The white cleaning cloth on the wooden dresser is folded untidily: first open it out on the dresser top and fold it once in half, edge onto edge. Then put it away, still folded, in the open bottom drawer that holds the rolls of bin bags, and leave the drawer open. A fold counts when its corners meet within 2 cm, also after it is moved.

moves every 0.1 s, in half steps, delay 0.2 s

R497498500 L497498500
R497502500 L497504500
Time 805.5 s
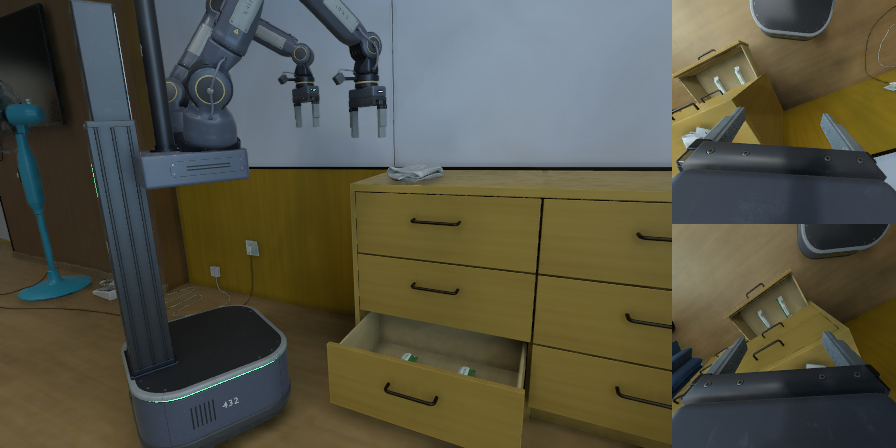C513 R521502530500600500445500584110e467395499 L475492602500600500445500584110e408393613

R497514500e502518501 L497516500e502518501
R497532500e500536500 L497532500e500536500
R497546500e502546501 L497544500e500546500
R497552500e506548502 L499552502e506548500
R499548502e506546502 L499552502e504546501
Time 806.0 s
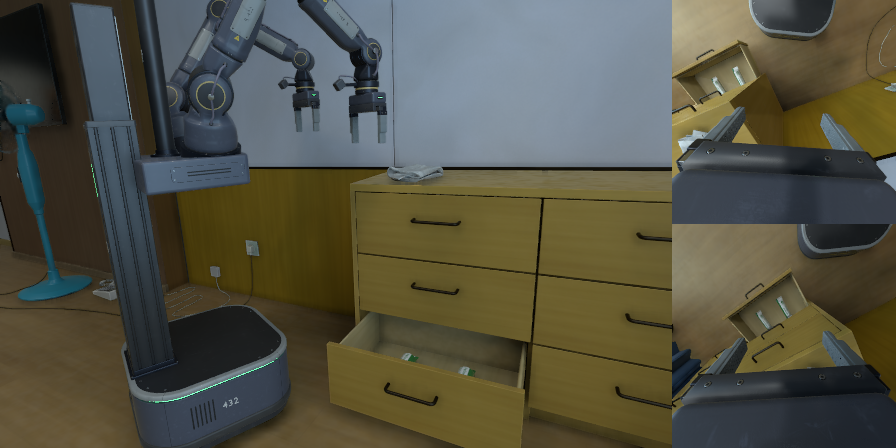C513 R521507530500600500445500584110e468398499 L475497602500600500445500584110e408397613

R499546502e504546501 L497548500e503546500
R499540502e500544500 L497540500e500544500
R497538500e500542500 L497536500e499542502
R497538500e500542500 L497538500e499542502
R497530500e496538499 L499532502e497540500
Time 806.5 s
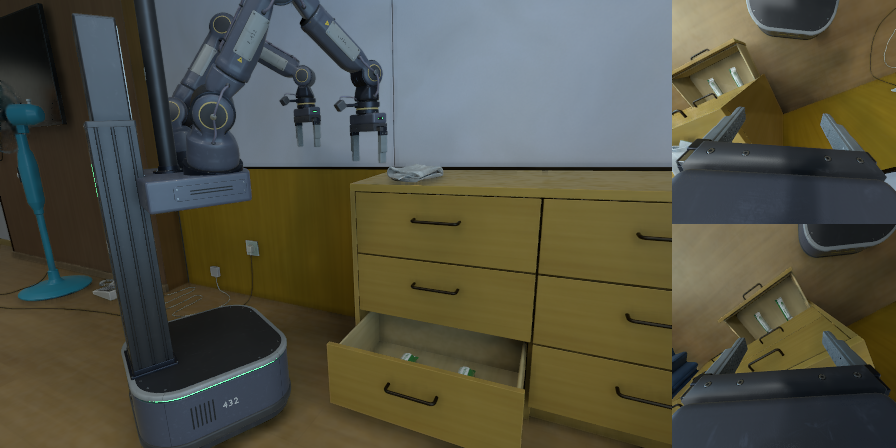C513 R521520530500600500445500584110e469410500 L475510602500600500445500584110e409409613

R497516500e494528498 L499518502e497528500
L497504500
hold
hold
hold
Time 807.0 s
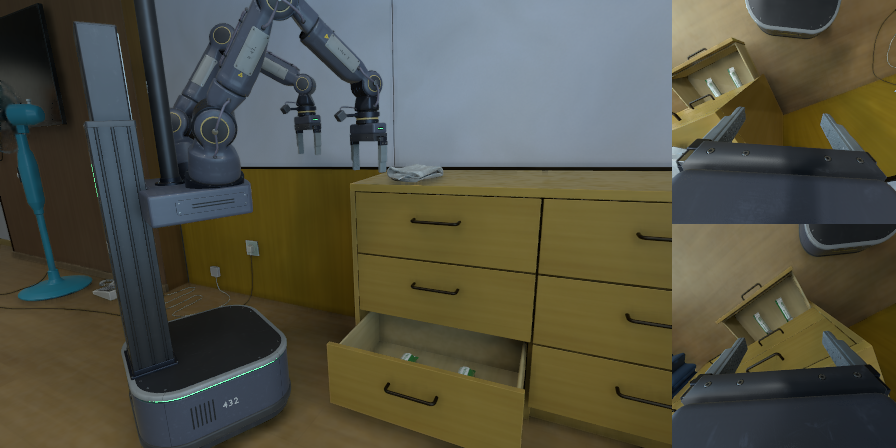C513 R521525530500600500445500584110e467418499 L475515602500600500445500584110e408417613

R500500503500502500460 L496500505
R513498519500516500460 L483500525
R530494539500532500460 L469500550
R547492559500546500500 L457498574
R556494570498556499500 L449498586
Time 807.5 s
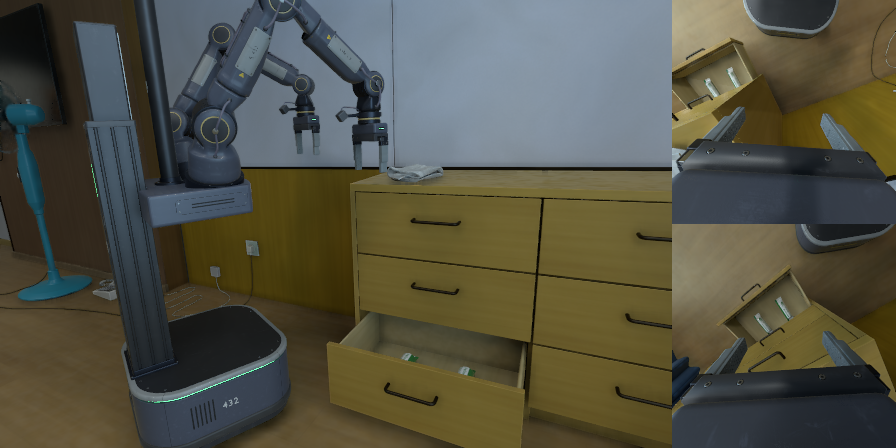C513 R523525532500600500452500588110e469419500 L473516606500600500445500584110e407416614

R560494577498562499460 L445498593
R563492579500566497468 L444500594
R563490579501566498500 L445500590
R563492579501566498500 L449500586
R565492578501564498500 L457500571
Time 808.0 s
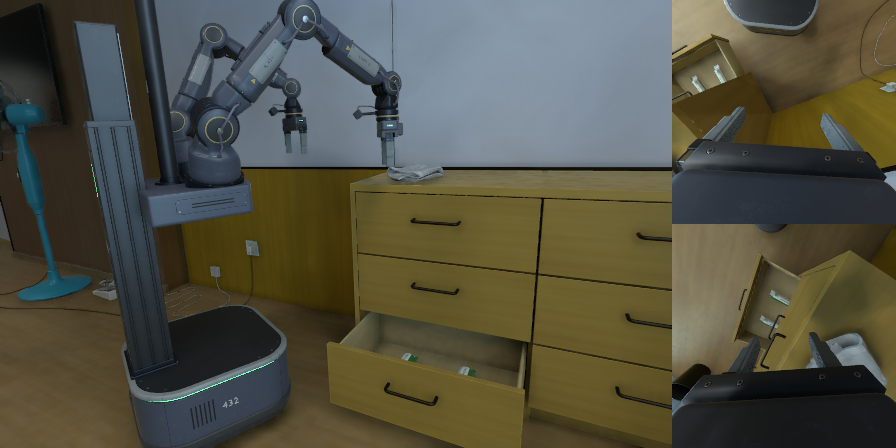C513 R539524551500600500504500600070e478426515 L460516629500600500445500584110e395414623

R565494578501564498500 L467498553
R565500575498564499500 L481498528
R559508573498560499500
R540534548501540498500
R518556521503518497500
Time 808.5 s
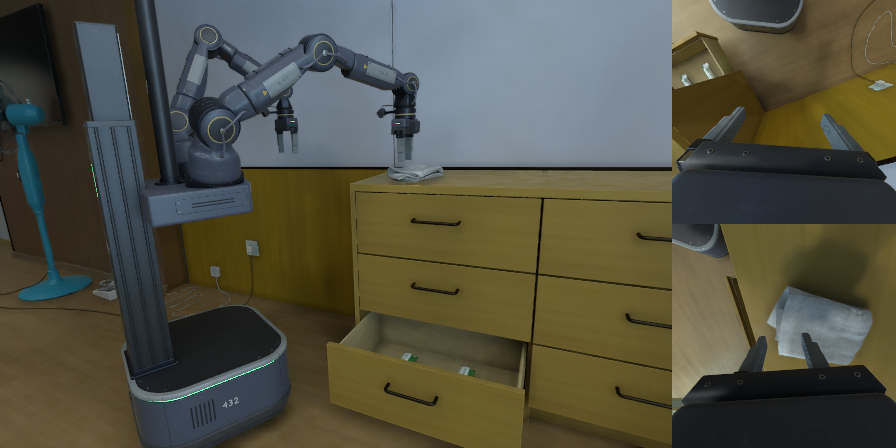C513 R556523572499600499559501581050e488444535 L451515643500600500445500584110e388413628

R506556502501506498500
R500540500501502498500
R500520500
hold
hold
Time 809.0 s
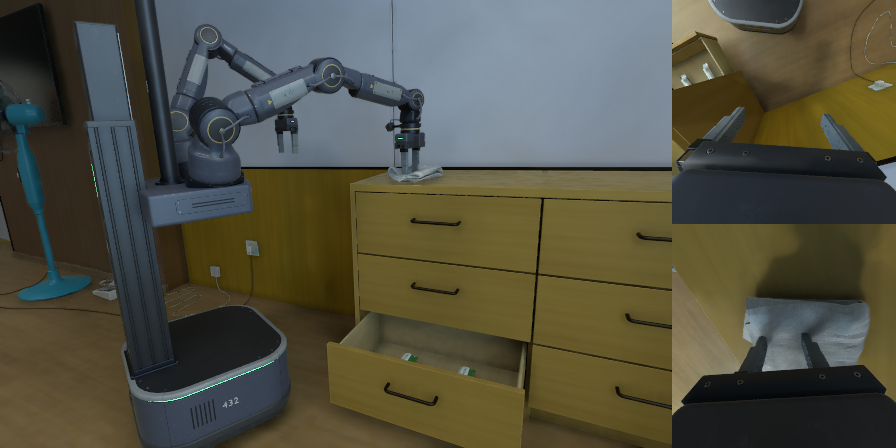C513 R560535577500600500570500572049e493457542 L451515643500600500445500584110e388413628

hold
R498504499500500500490
R498504499500500500490
R498504499500500500490
hold
R498502499500500500490
R498502499500498500490
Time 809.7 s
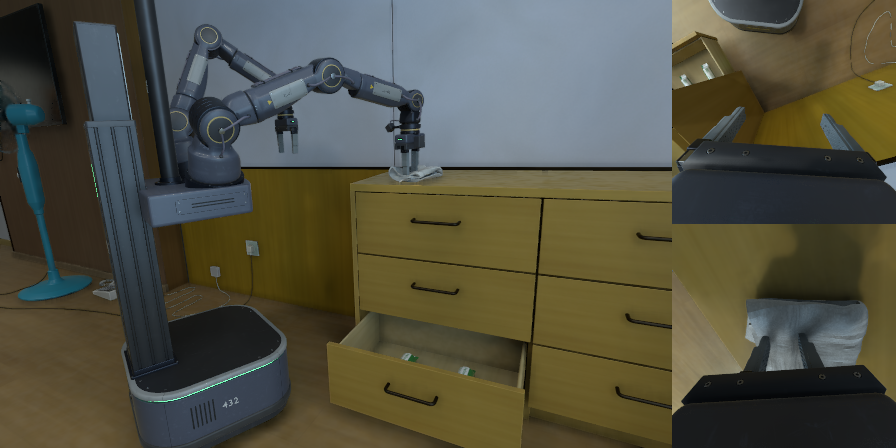C513 R560535577500600500570500571040e493458542 L451516643500600500445500584110e388413628

R497504497500498500490
R497504497500500500490
R497502497500500500490
R497504497500500500490
R497504497499500502492
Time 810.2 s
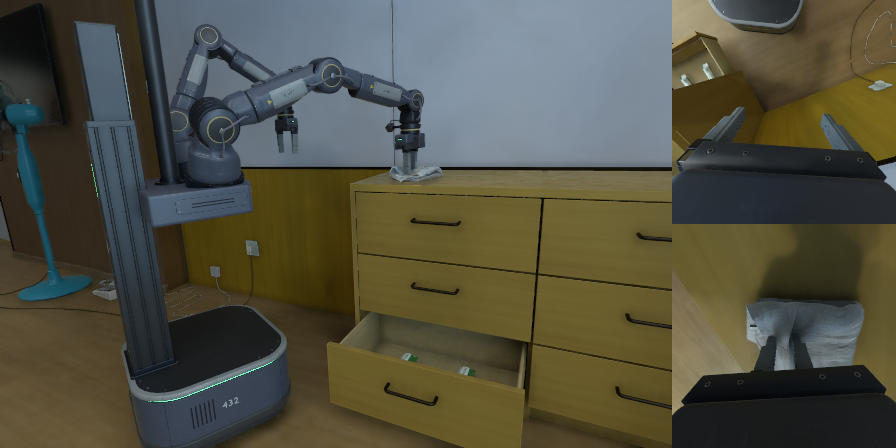C513 R560535577500600500570499571016e493457542 L451516643500600500445500584110e388413628

R497504497499500502492
R497504497500498500494
R497504497500498500494
R497504497500500500494
hold
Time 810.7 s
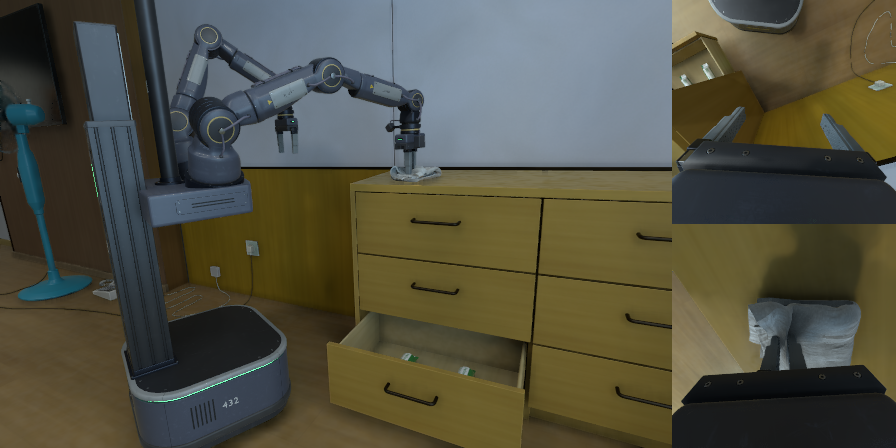C513 R560535577500600500570499572011e493458542 L451516643500600500445500584110e388413628

hold
hold
R506478508501496493500
R517448517506492484500
R524418527511490475500
R529398531514488469500
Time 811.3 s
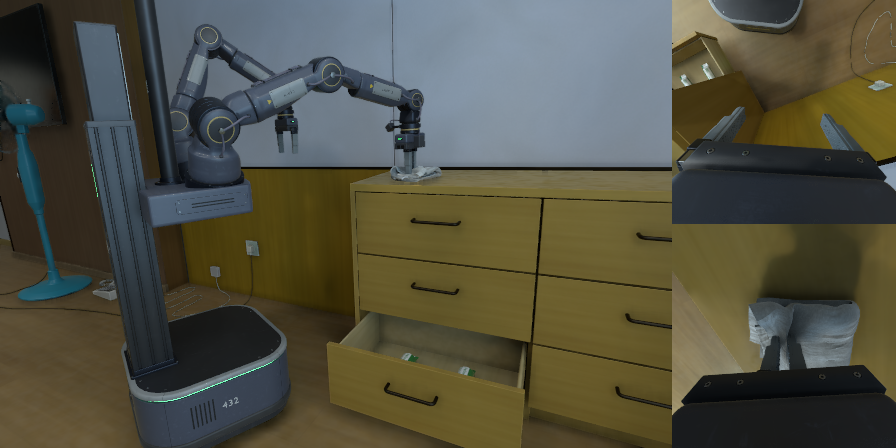C513 R561533578502600501570498572011e492456542 L451516643500600500445500584110e388413628

R529388531511480467500
R526386525506472466500
R521380521501464466500
R514378515496456468500
R508382509491448468500
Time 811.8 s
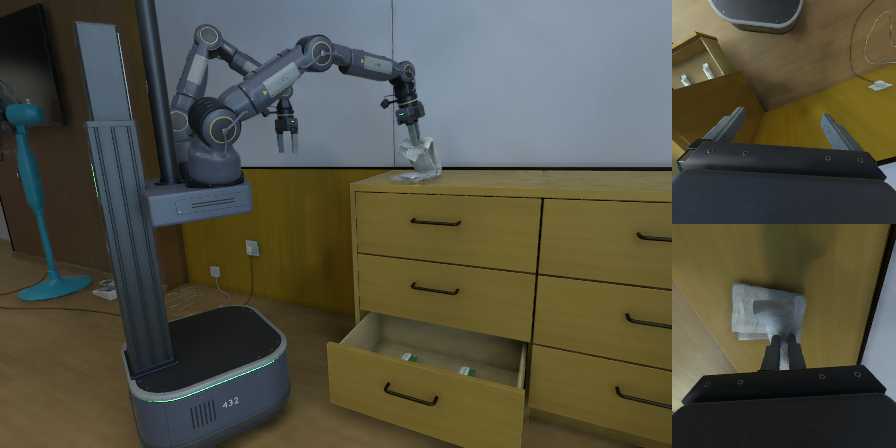C513 R569508585527596512554475580011e485442539 L451516643500600500445500584110e388413628

R506382508485442466500
R505396512478436465500
R508412518471432464500
R510436525465428461500
R509456529462428461500
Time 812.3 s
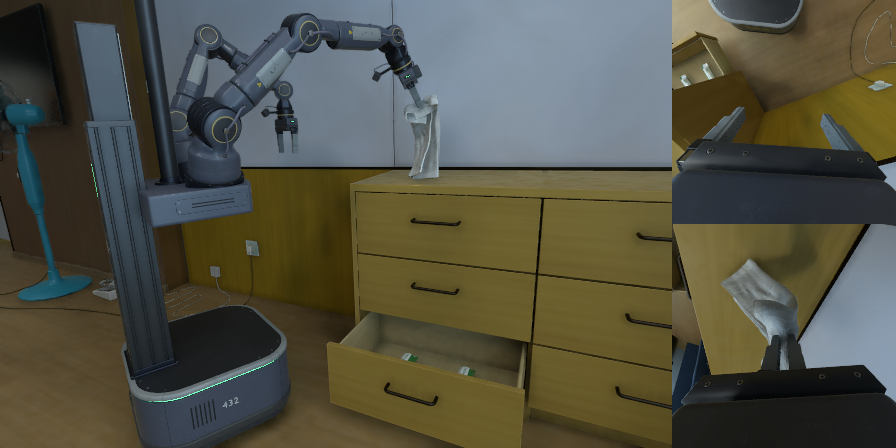C513 R571478589547586521502475597010e478430534 L451516643500600500445500584110e388413628

R509472532459430462500
R511482533459432462500
R512490537458430460500
R512494537456432459500
R511496539455434458500
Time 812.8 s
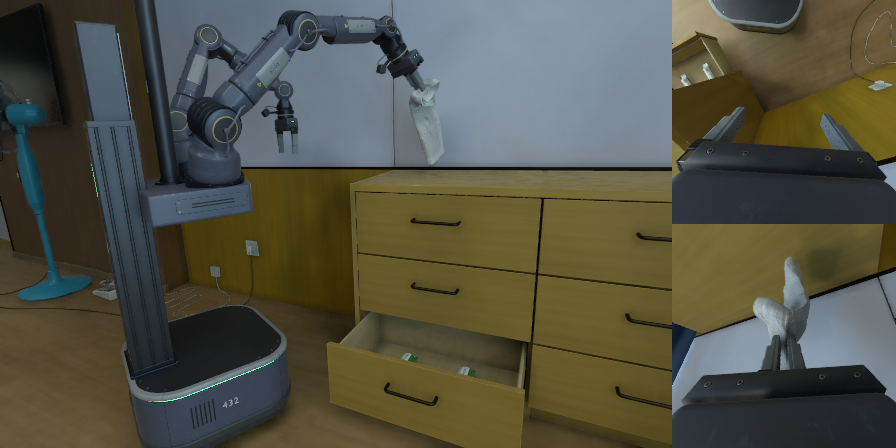C513 R575466597560576527441518579010e477429534 L451516643500600500445500584110e388413628

R511498542455434458500
R513500543453438456500
R515502547452440455500
R515502550451440452500
R516506551451442452500
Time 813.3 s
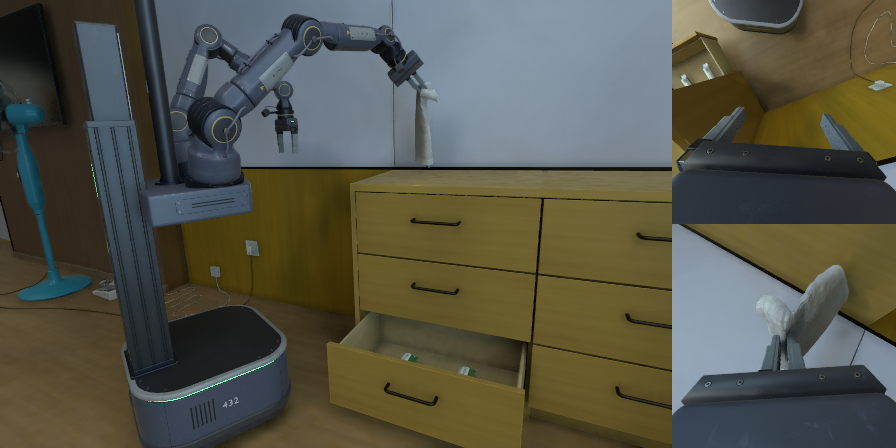C513 R578466608567565537427565519009e479432536 L451516643500600500445500584110e388413628

R515510550453446451500
R512518547453448451500
R497540519463454463500
R480564483476464482500
R467574450489476498500
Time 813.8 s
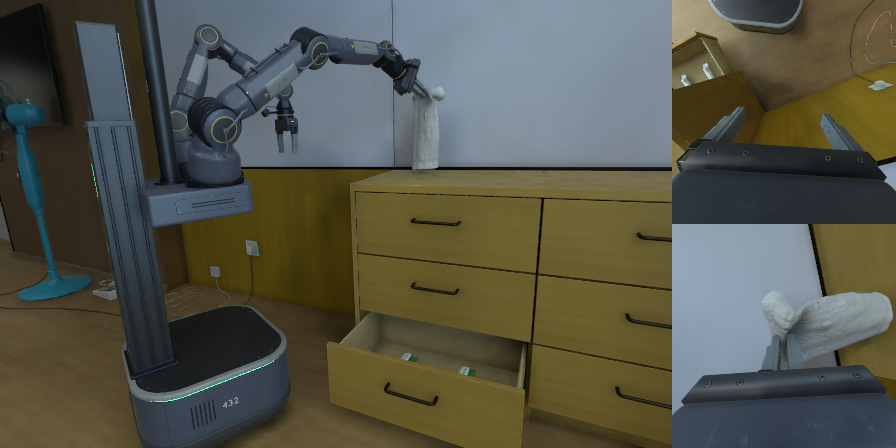C513 R583469622571553546468583454009e483440541 L451516643500600500445500584110e388413628

R457580436498486511500
R456582429501492517500
R456584429501494517500
R456584429504494517500
R456582429505492515500
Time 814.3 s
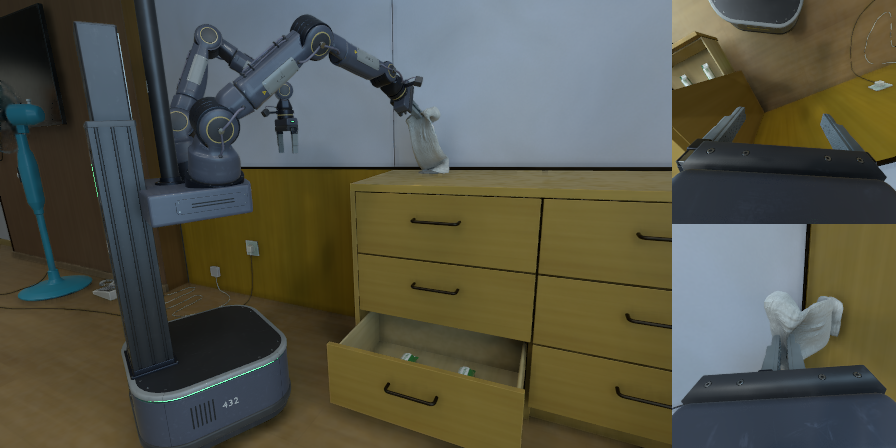C513 R575489610562556555480579442009e485435524 L451516643500600500445500584110e388413628

R457580431505492512500
R457582431506492511500
R456582432509494511500
R457582431511494509500
R459576435512494508500
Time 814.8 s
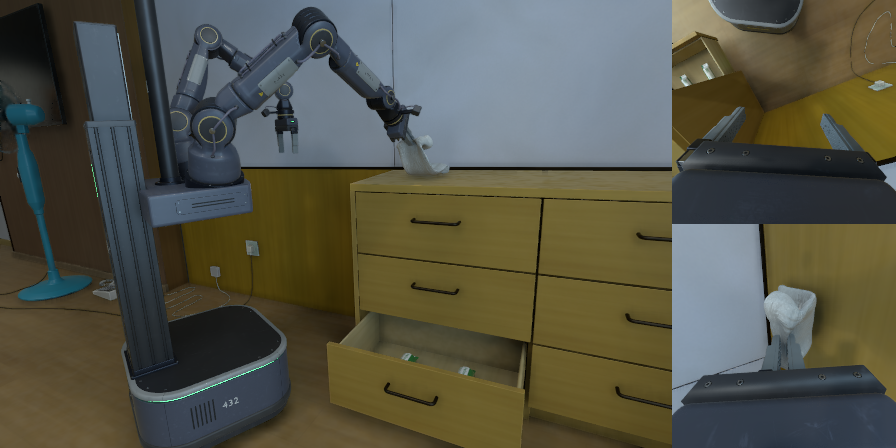C513 R564511592551560561474579444009e488438503 L451516643500600500445500584110e388413628

R462574437512494508500
R468558448508494507500
R478540465506496505500
R486520483
R494508492
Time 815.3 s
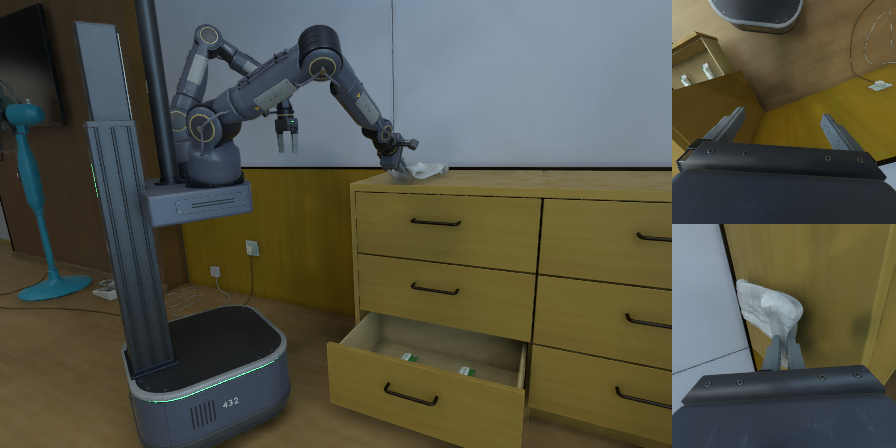C513 R554531575543558569472582450009e491455479 L451516643500600500445500584110e388413628

hold
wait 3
R497498500
R497496500
hold
hold
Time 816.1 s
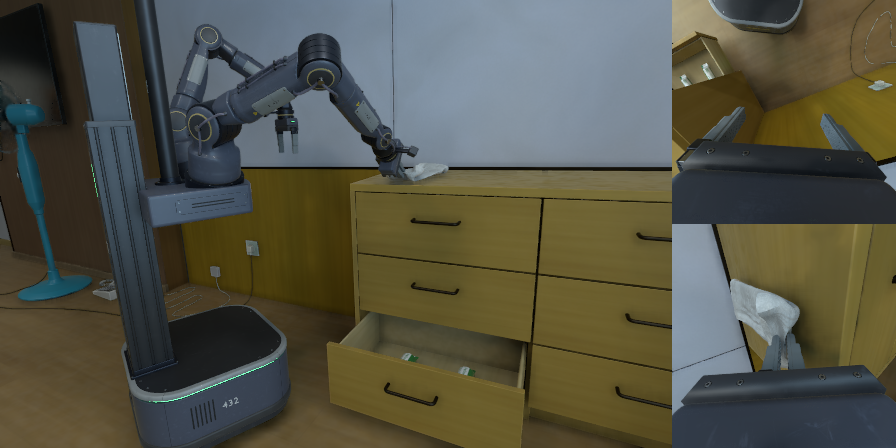C513 R552534572542557570471582451009e491459475 L451516643500600500445500584110e388413628

R497498500
hold
R497498500500500500527
hold
hold
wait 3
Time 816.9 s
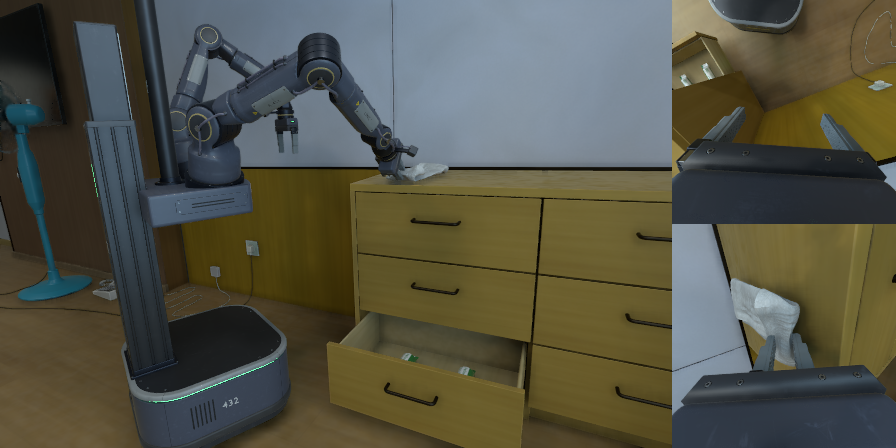C513 R552534572542557570471582451031e491459475 L451516643500600500445500584110e388413628

R492490491499500502500
R483476474495500503500
R478456467492510515500
R481438473491528535500
R489430491489542549500
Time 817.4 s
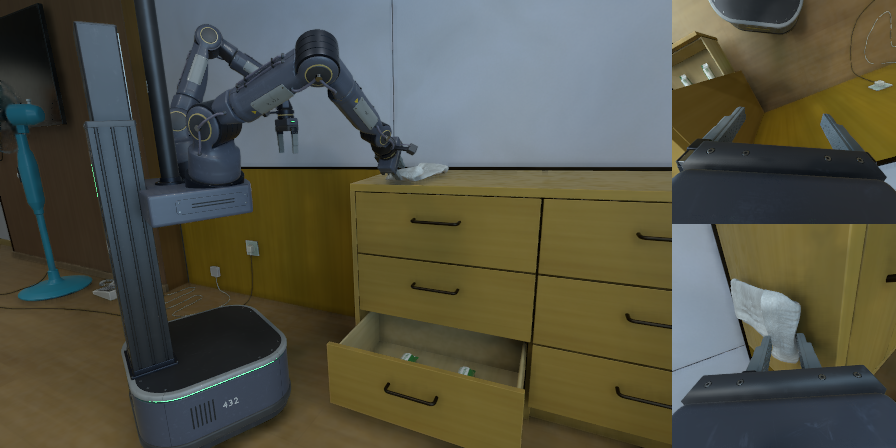C513 R551532570541559569470581449036e489456474 L451516643500600500445500584110e388413628

R496430505490550555500
R501440514490554555500
R504454514489556552500
R504466517488560548500e503482579
R505478518483564544500e512498580
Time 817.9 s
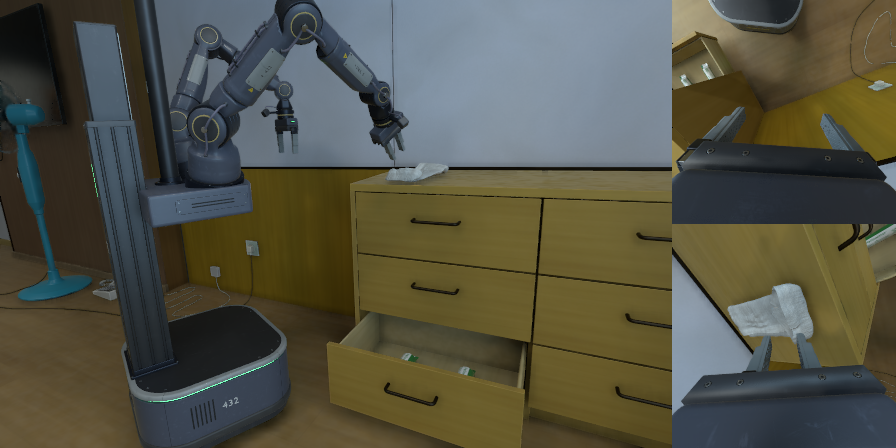C513 R549516568534580549424554464036e480431491 L451516643500600500445500584110e388413628

R507492519481564540500e520512587
R507500519478566537500e526526595
R504506520478564534500
R504506520477562533500
R504506517481554528500
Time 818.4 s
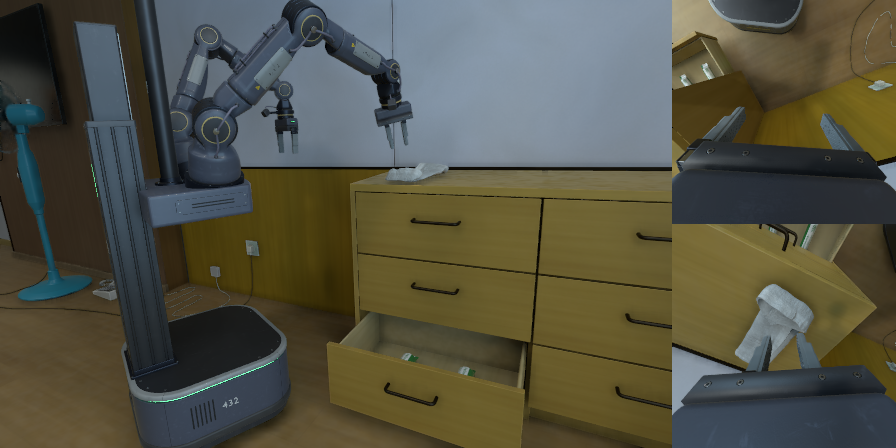C513 R551511573519596520402517511036e483431512 L451516643500600500445500584110e388413628

R501506514484542521500
R501502508491528513500
hold
R498498499499502502500
hold
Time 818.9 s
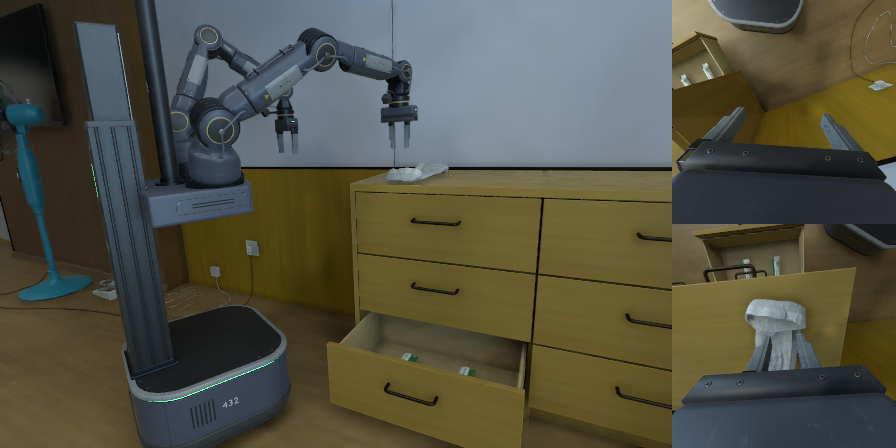C513 R552513577501600500414501550036e489443531 L451516643500600500445500584110e388413628

hold
hold
R511518512505504497500
R526540525508508494500
R536560534511510494500
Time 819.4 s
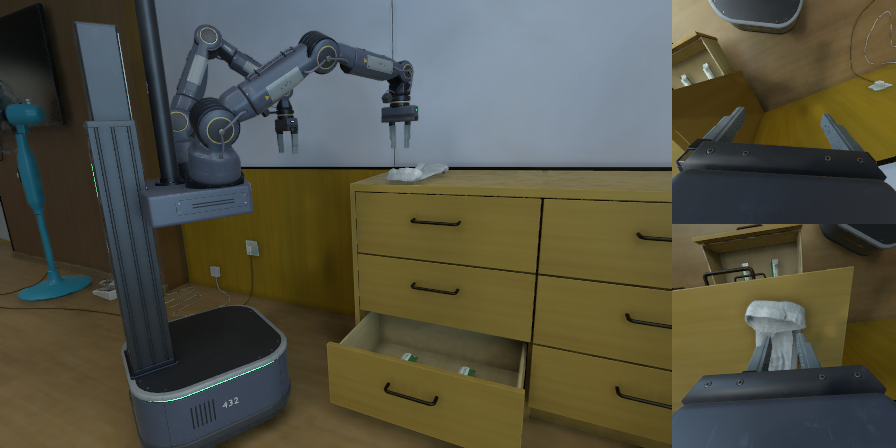C513 R552513578500600500414500552036e489444532 L451516643500600500445500584110e388413628

R536570534511510494500
R517572514503508497500
R494568489496504502500
R469536457492502506500
R453496432490500505500
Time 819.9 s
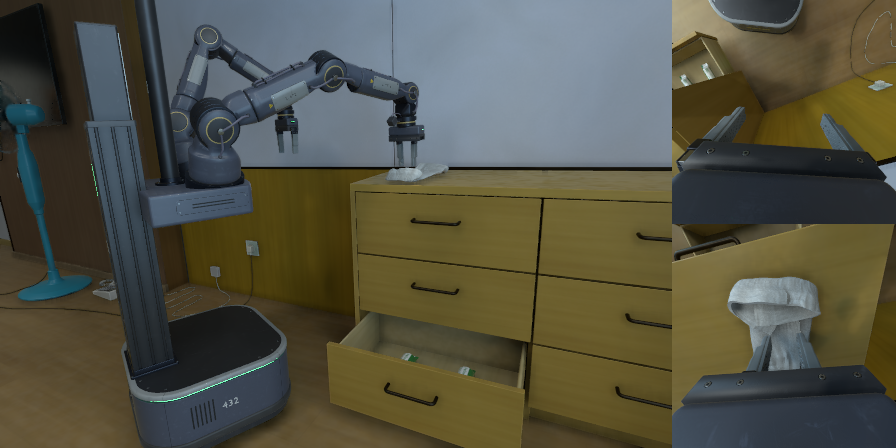C513 R559530584504600505419500558036e494455536 L451516643500600500445500584110e388413628

R442474420493500505500
R443468426
R455450445
R469434468
R492436515
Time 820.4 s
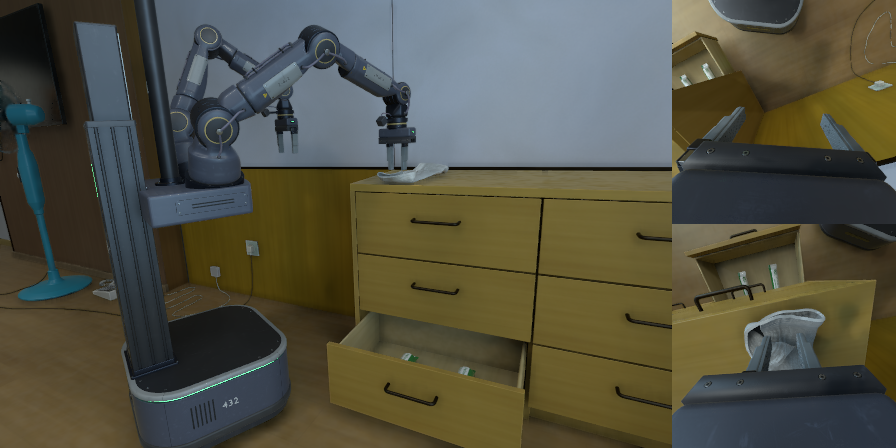C513 R547528567500600500419500558036e489442525 L451516643500600500445500584110e388413628

R513450552
R518464561
R514474544
R507486525
hold
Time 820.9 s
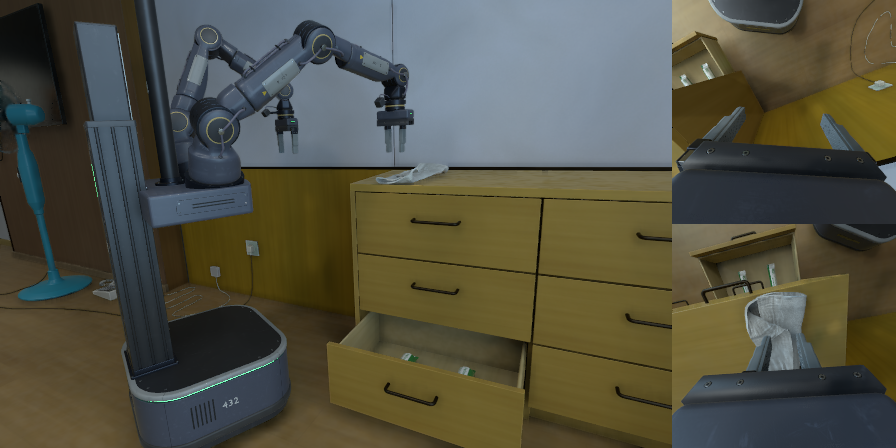C513 R548515574500600500419500558036e487438527 L451516643500600500445500584110e388413628

hold
hold
R501502498498484499494
R505506497498466499500
R507510495500452500500
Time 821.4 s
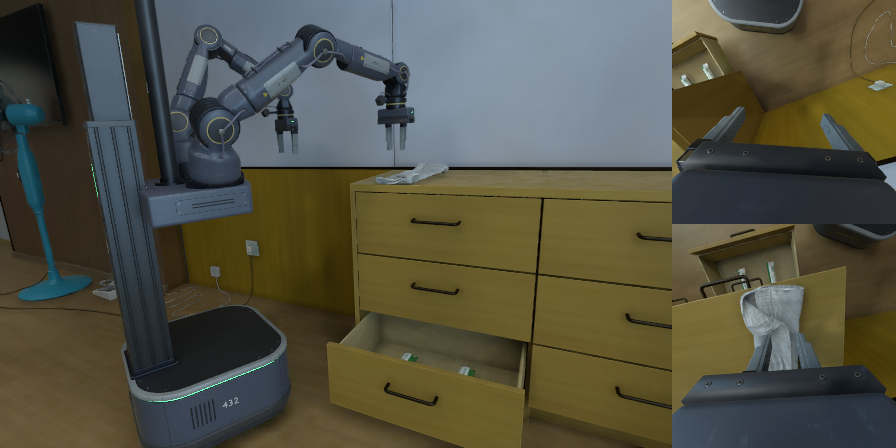C513 R549514576500600500418500558036e487440529 L451516643500600500445500584110e388413628

R508514497502442501500
R510514495500436500500
R510514495500436500500
R510514495500434500500
R511516496501434498500
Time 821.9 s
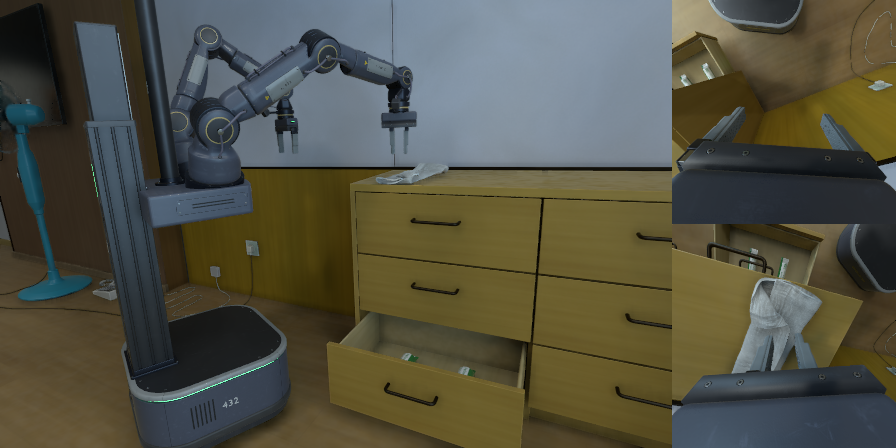C513 R551517576500600500401500512030e490444529 L451516643500600500445500584110e388413628

R512516495501434498500
R512518495501434498500
R512522495501434498500
R513520498501434498500
R515524498501434498500
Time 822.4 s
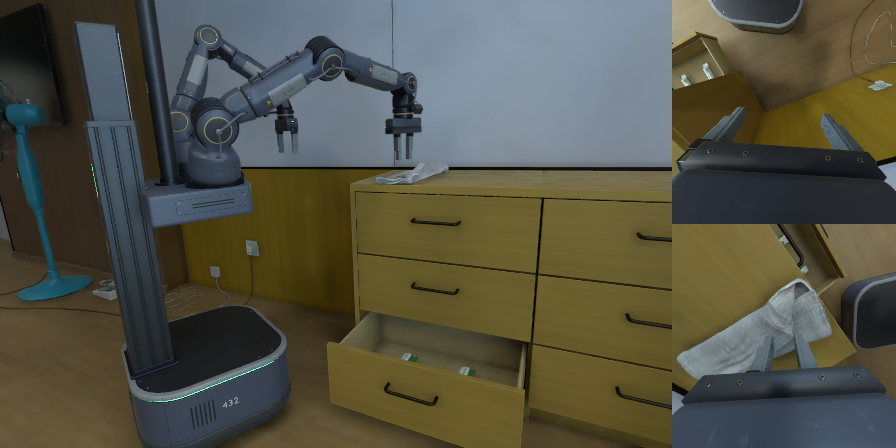C513 R555523574500600500412500453030e493449527 L451516643500600500445500584110e388413628

R515530498503434497500
R515536498503442497500
R513540498503450497500
R506538500501470498500
R501530498
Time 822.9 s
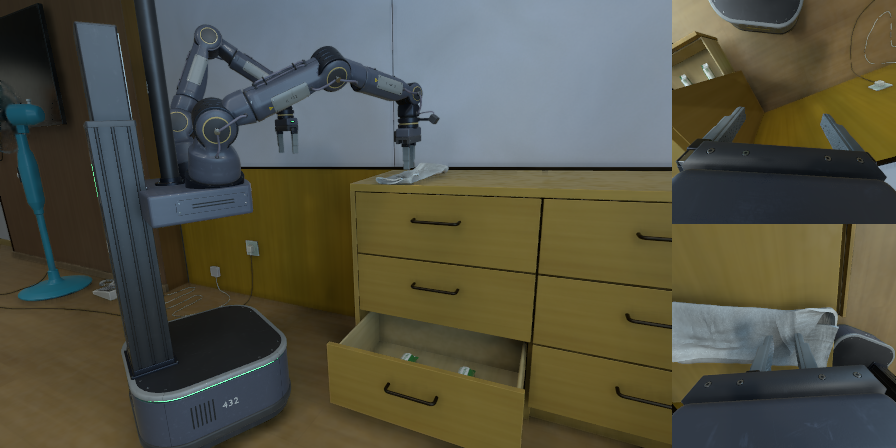C513 R559531574501600502451503413030e496455527 L451516643500600500445500584110e388413628

R498516499
hold
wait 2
R497500497500500500490
R495500496500500500490e504504493
R494500492500500500490
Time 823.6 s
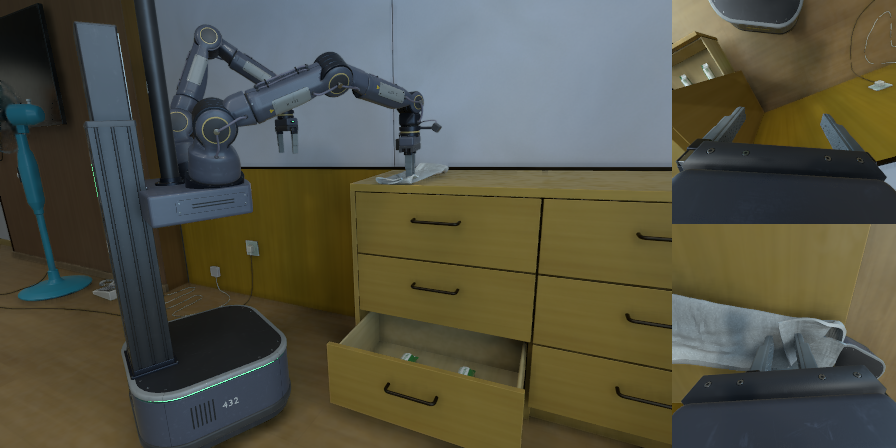C513 R560536574501600503459503409029e498459526 L451516643500600500445500584110e388413628

R494502489
R495500488501500498490
R495500490501500498490
R497498495500500500491
R498500499500500500495
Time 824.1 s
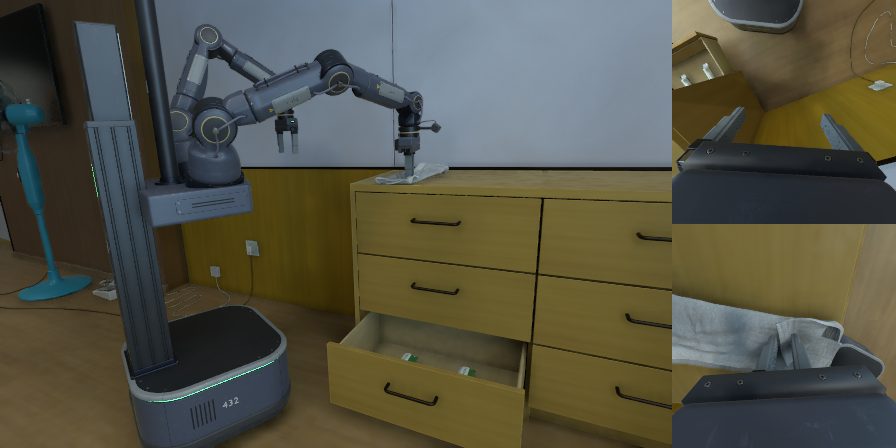C513 R559537572502600503459504409018e498458523 L451516643500600500445500584110e388413628

R497500500500500500495
hold
hold
hold
R508480497496520502500
R519460490495544503500
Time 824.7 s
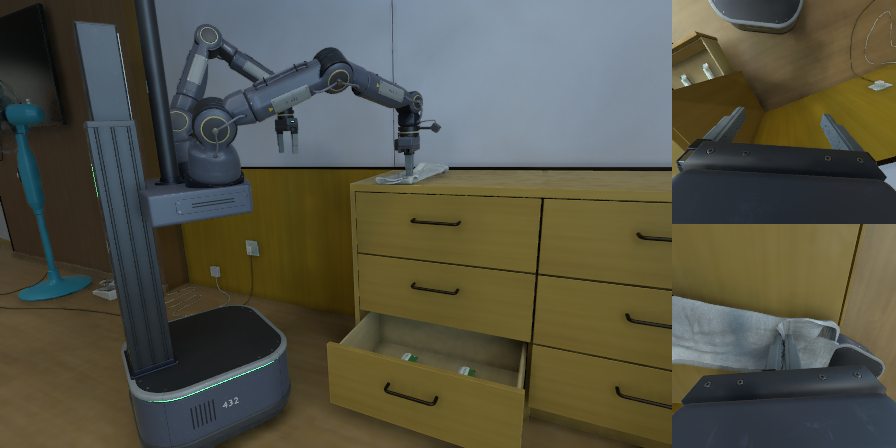C513 R559536571502600503459504409003e498457523 L451516643500600500445500584110e388413628

R529456482497564500500
R531462474500574497500
R529472467507580498500
R527482466513578501500
R524490463523574507500
